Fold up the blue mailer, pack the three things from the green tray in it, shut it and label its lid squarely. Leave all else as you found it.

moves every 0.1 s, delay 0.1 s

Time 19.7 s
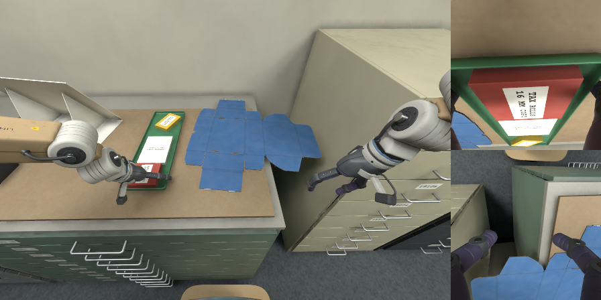C546 R565600312480597513402479502064t500458646i500538646e622519275 L428630346500588547400500501126t500582642i500415640e386536295 E500546

Rt500498500i500504500 L474499533
Rt500505499i500493498 L475499532
Rt500499497i500503498 L476499531
Rt500505499i500493499 L475499532
Rt500496497i500504494 L475499532
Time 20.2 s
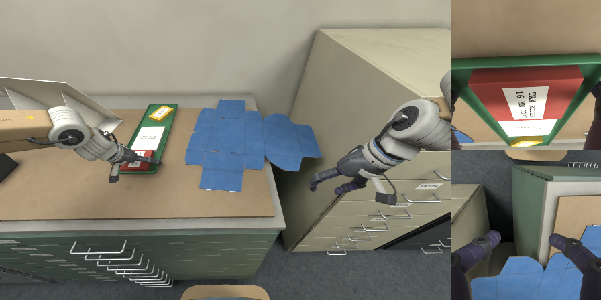C546 R565600312480597513402479502056t500462644i500535644e623519275 L415630365501588547400500502126t500582642i500415640e387538295 E500546

Rt500500493i500502493 L475499532
L478499528
Rt500503499i500498500 L480499526
Rt500499500i500500497 L485499519
Rt500502498i500499500 L489499513i500528509
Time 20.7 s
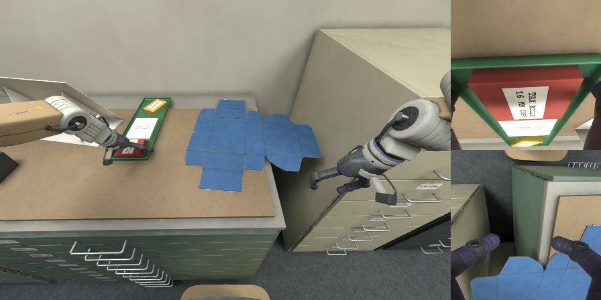C546 R565600312480597513402479502057t500463638i500536638e623519275 L404630380501588547400500502126t500582642i500415640e393542299 E500546

Rt500506500i500489496 L494499506
Rt500499500i500501498
Rt500500499i500502500
Rt500503498i500497499 Lt500488505i500521508
Rt500500497i500502498 Lt500496502i500507503
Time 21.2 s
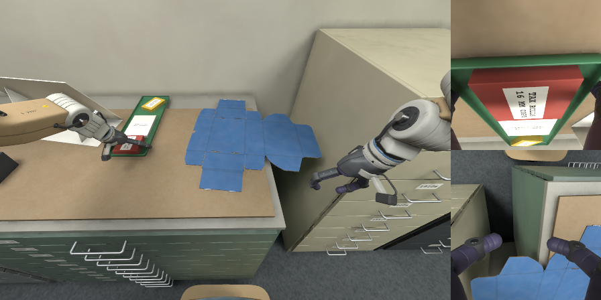C546 R565600312480597513402479502052t500464638i500533636e623519275 L402630384500588547400500501126t500582642i500415640e397544300 E500546

Rt500500498i500500499 Lt500501499i500499499
Rt500503498i500495498 Lt500503498i500497498
Rt500500499i500501500 Lt500505496i500496496
Rt500503499i500496499 Lt500509494i500494496
Rt500498499i500505500 Lt500507496i500496497
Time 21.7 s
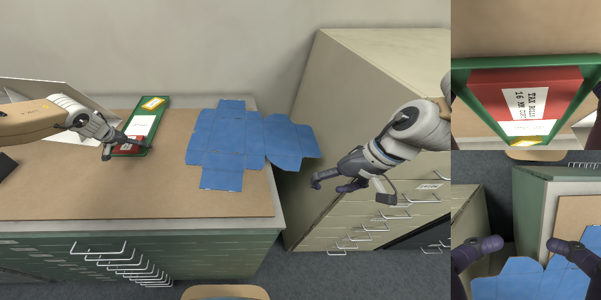C546 R565600312480597512402479502045t500468634i500529634e623519274 L402630384500588547400500501126t500585639i500412637e397544300 E500546

Rt500498499 Li500499499
Rt500499498i500504500 L501497498t500501499i500501500
Rt500502498i500498499 L501488495i500500501
Rt500502497i500498496 L500478493t500501499i500499500
Rt500502499i500496499 L499473491e491480496
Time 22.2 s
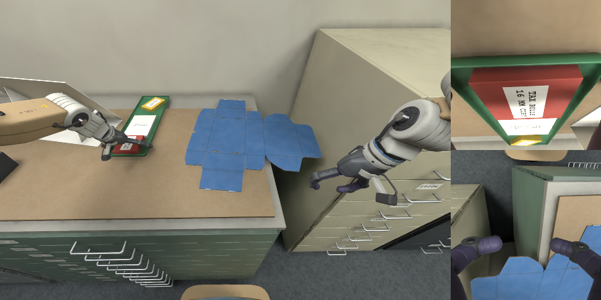C546 R565600312480597512402479502050t500467632i500533634e623519274 L402628383500588547400500501126t500592635i500409635e395542299 E500546

Rt500501499i500499498 L500471491e492478496
Rt500503500i500495499 L500468489
Rt500502500i500499499 L500464487
Rt500503498i500494497 L500464486
Rt500500499i500501500 L501463487
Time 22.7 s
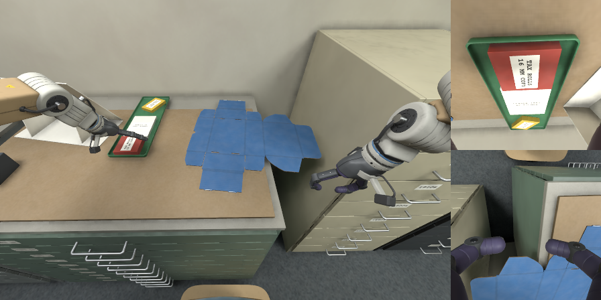C546 R565601312480597512402479502041t500471631i500528631e623520275 L402612378500588548400500501126t500593634i500408635e387529294 E500546

L501477491
Rt500499501 L500490495
hold
hold
hold
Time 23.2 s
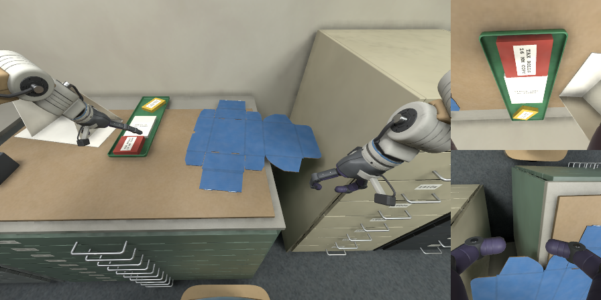C546 R565601312480597512402479502042t500470630i500529631e623519275 L402604376500588547400500501126t500593634i500408635e385526292 E500546

hold
R501498498
hold
R501499498
L500499498
hold
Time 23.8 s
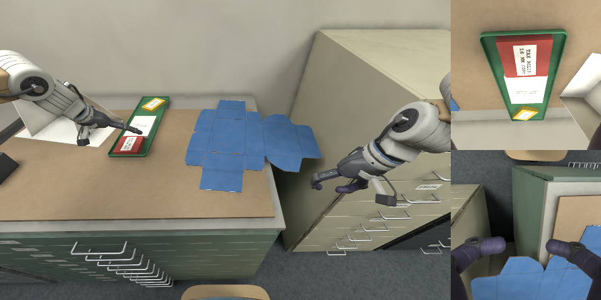C546 R565601312480597513402479502042t500470630i500529631e623520274 L402604375500588547400500501126t500593634i500408635e385526292 E500546

hold
L501498498t500499500i500501500
Lt500495504i500505504
Lt500489508i500511508
Lt500484510i500515510
Lt500487508i500514508
Li500509505
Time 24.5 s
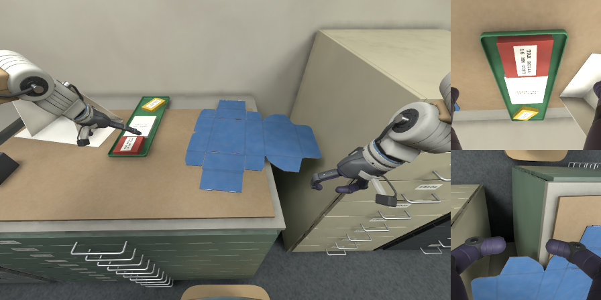C546 R565601312480597513402479502042t500470630i500529631e623520274 L402604375500588547400500501126t500580643i500420643e385526292 E500546

hold
hold
hold
B499497500
B497489500
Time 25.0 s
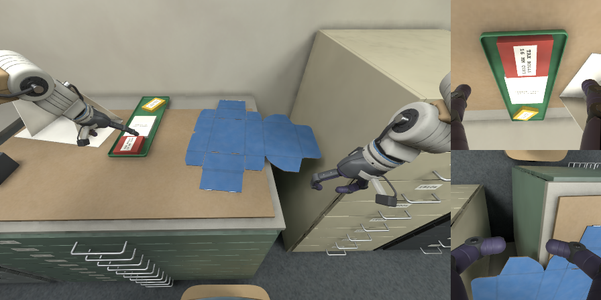C546 R565601312480597513402479502042t500470630i500529631e623520274 L402604375500588547400500501126t500575646i500426646e385526292 E500546

B493477501
B490466502
B487456502
B485449502
B483446502
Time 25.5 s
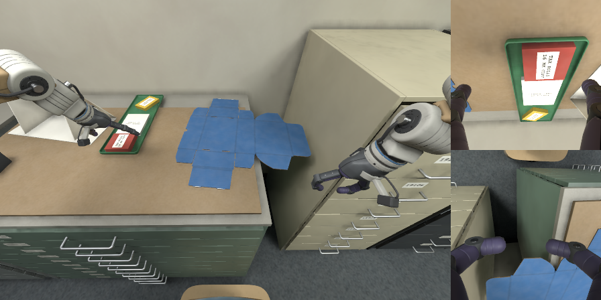C546 R566601311480597513402479502042t500470630i500529631e625520273 L403604375501588547400500501126t500575646i500426647e386525292 E500546

B483445502
B484447502
L499499499 B486452502
B488461502
B491471501
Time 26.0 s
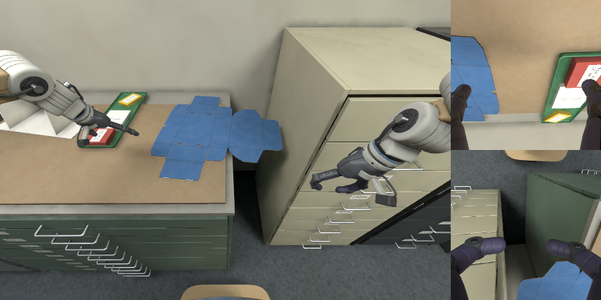C546 R565601312479597513402479502042t500470630i500529631e622520275 L401604376500588547400500501126t500575646i500426647e384526292 E500546

B494482500
hold
hold
hold
hold
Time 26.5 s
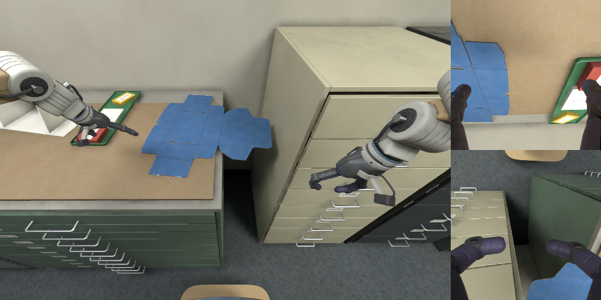C546 R565601312480597512402479502042t500470630i500529631e623519275 L401605375500588547400500501126t500575646i500426647e385526292 E500546

hold
hold
hold
hold
L513500497503495497500t500498501i500503501
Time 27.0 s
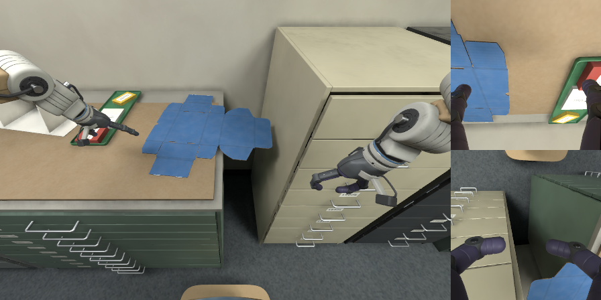C546 R565601312480597513402479502042t500470630i500529631e623520274 L402604375500588547400500501126t500575646i500426647e385526292 E500546

L527502495505490494500t500493502i500510503
L533502494506488493500t500495500i500505500
L533502494506488492500i500503499
L533503494506489492500t500499498i500500498
L532502494506489492500t500492499i500502499
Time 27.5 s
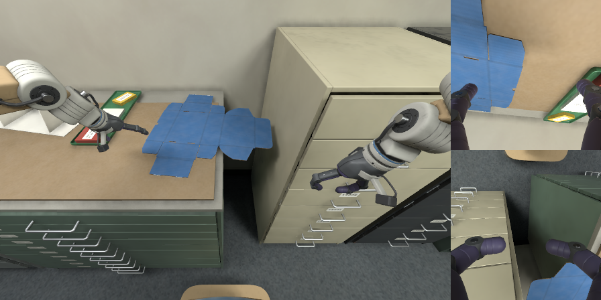C546 R565601312480597512402479502042t500470630i500529631e623520274 L415606373501584555402512483120t500569647i500433647e385529293 E500546

L532502494506489492500t500496500i500504500
L532502494506489491500t500492500i500505500e512506510
L532503494506490491500t500498500i500505500e513506510
L532503495506490491500t500493500i500509500e515507510
L532503494506490491500t500494500i500504500
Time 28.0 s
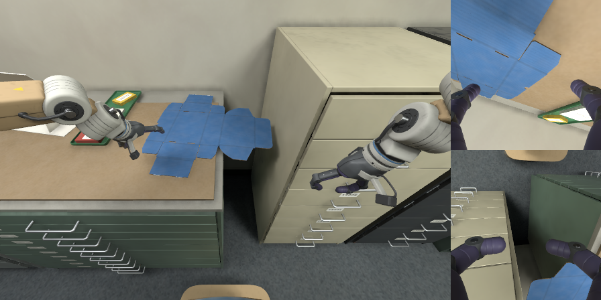C546 R565601312480597513402479502042t500470630i500529631e623520274 L431607371501578563409527468106t500561646i500438647e389532296 E500546

L532503494506490490500t500494500i500504500
L532502494506490490500t500494500i500505500
L532502495506490490500t500495500
L532503495506490490500t500494500i500505500
L533503494506490489500t500495500i500505500
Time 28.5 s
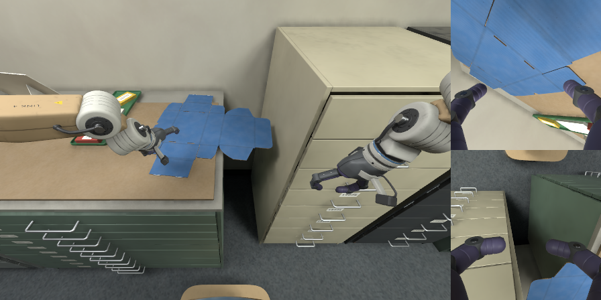C546 R565601312480597513402479502042t500470630i500529631e623520274 L449609369502570571425548455088t500551646i500447647e401538302 E500546

L532503494506491489500t500495500i500505500e525511509
L531502494506491489500t500495499i500510497
L531503494506491489500t500495496i500505500
L532503494506492489500t500494493i500506497
L532502494506492489500t500498498i500506497
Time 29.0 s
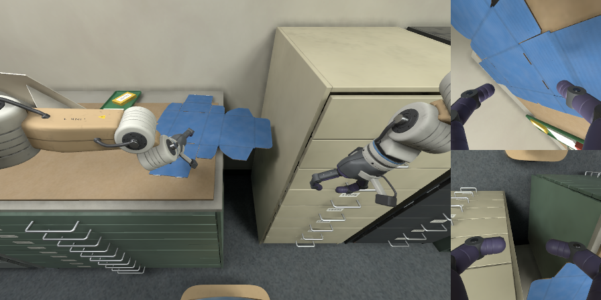C546 R565601312480597513402479502042t500470630i500529631e623520274 L465611366503563577443564449071t500544645i500456645e411544305 E500546

L531502494506492489500t500498504i500514493
L531503494506492488500t500498499i500504493
L531502494506492488500t500495492i500502493e527515500
L531502494507493488500t500492486i500500493
L532502494507493488500t500494490i500502493
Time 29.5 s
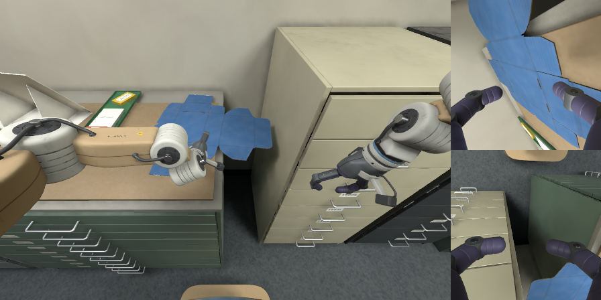C546 R565601312480597513402479502042t500470630i500529631e623520275 L483613364503554584468580450055t500537638i500465636e428556305 E500546

L531503494506493488500t500493494i500504495
L531502494506494487500i500504497
L530502494506495487500t500496499i500505499
L528502494506495488500t500497500i500505500
L518500495504497492500t500497500i500505500
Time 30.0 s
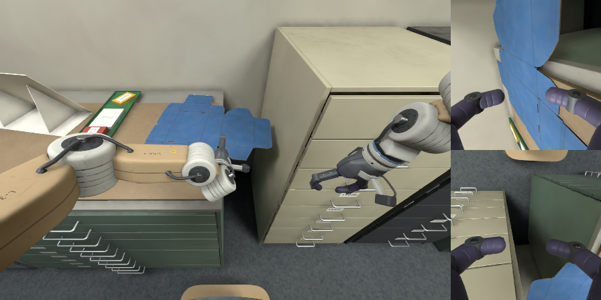C546 R565601312480597513402479502042t500470630i500529631e622520275 L500616361504544590493589456040t500528630i500471630e441562302 E500546

Lt500504503i500504499
Lt500499500i500502500
hold
L499499499i500500501
hold
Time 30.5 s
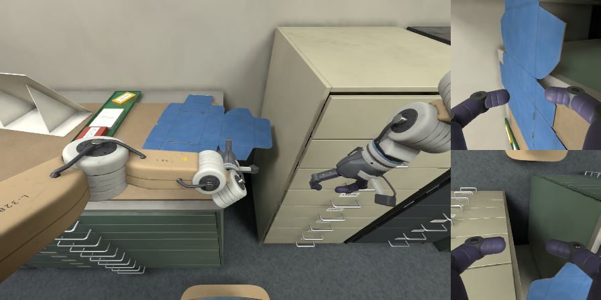C546 R565601312480597513402479502042t500470630i500529631e622520275 L503616361504542591498591458035t500526630i500475630e443562302 E500546

L500506501500502499500i500502500
L501520504500505498500t500497499i500506498
L502531507500507497500t500499500i500502499
L502534507500508496500t500496499i500507498e503505498
L502531511499507497500t500500501i500501500e501513495
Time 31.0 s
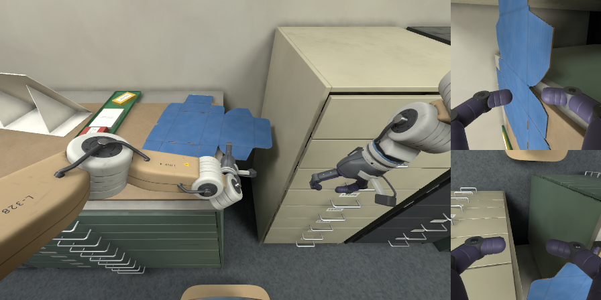C546 R565601312480597513402479502042t500470630i500529631e622520275 L505626363512542590498591458029t500524629i500479629e445562301 E500546

L500523517499504498500t500496499i500507498e504517493
L500514521500502499500t500501500i500500501e507515492
L500506520t500496499i500506499e507513493
L499500520t500497501i500499502e507509494
L499498519t500497499i500504499e508507493
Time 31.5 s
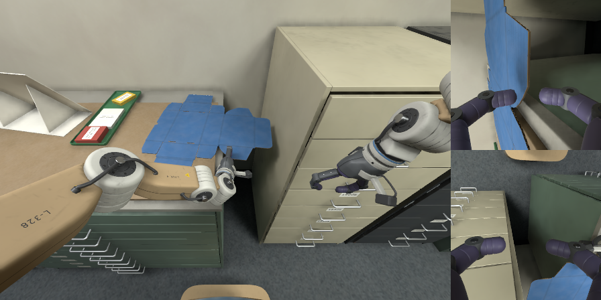C546 R565601312480597513402479502042t500470630i500529631e622519275 L506635373517542589498591458020t500521629i500484629e447568298 E500546

L499498514t500498501i500497502
Li500498501
Lt500500501
L498498499
Lt500495500i500505500
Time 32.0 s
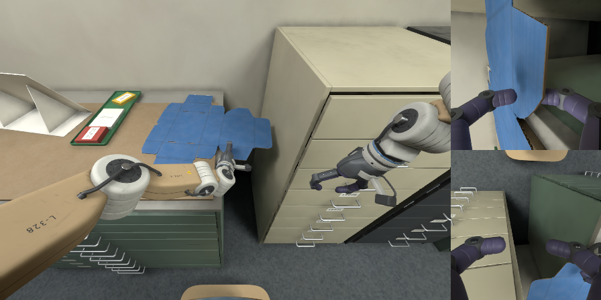C546 R565601312480597513402479502042t500470630i500529631e622519275 L506635378517542589498591458019t500519630i500483630e449570296 E500546

Li500505500
Lt500495500
Lt500497500i500505500
Lt500497500i500505500
Lt500497500i500505500
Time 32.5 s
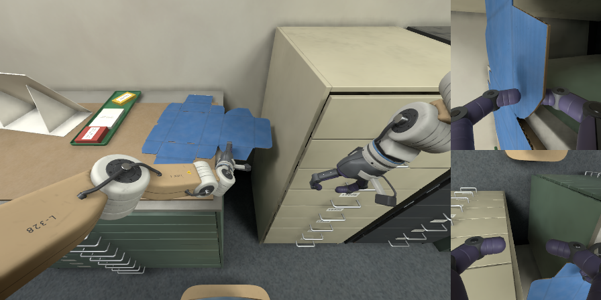C546 R565601312480597513402479502042t500470630i500529631e622519275 L506635378517542589498591458008t500513630i500488630e449570296 E500546

Lt500501500i500505500
Lt500502500i500502500
Lt500495496i500507495
Lt500488493i500514490
Lt500485490i500520485
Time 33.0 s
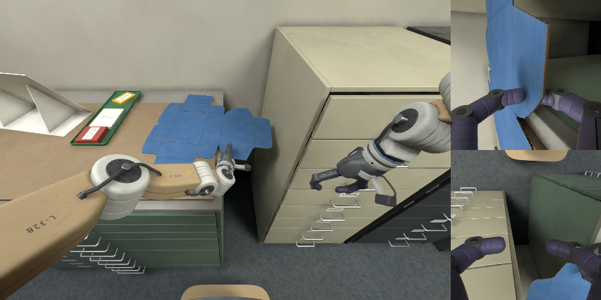C546 R565601312480597513402479502042t500470630i500529631e622519275 L506635378517542589498591458003t500512630i500492630e449570296 E500546

hold
Lt500487491i500521485
Lt500487492
hold
hold
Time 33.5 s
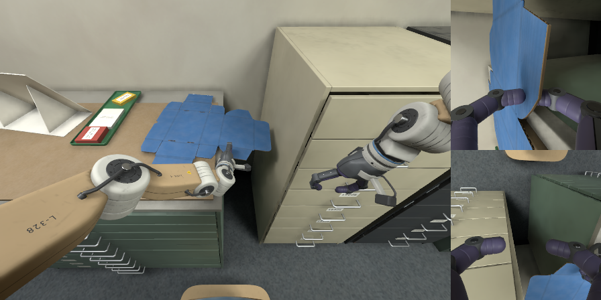C546 R565601312480597513402479502042t500470630i500529631e622519275 L506635378517542589498591458001t500509629i500492630e449570296 E500546

hold
hold
L499491498504500500500
L499477498511500502500e495499501
L499466498516501503500
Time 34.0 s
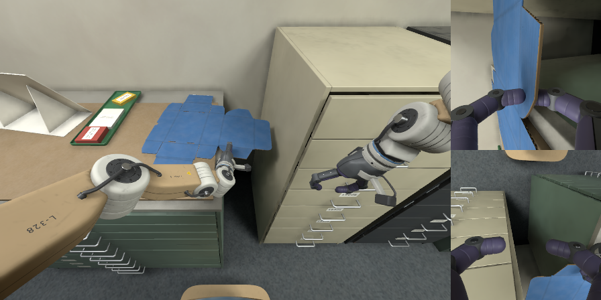C546 R565601312480597512402479502042t500470630i500529631e622519275 L506632378517538591497592462000t500508628i500493630e449569297 E500546

L498462499518501503500t500490494
L499462499519501503500e503494502
L499461499519501503500e504497501
L498462499519501503500e505498499
L497461499519501503500e506499499
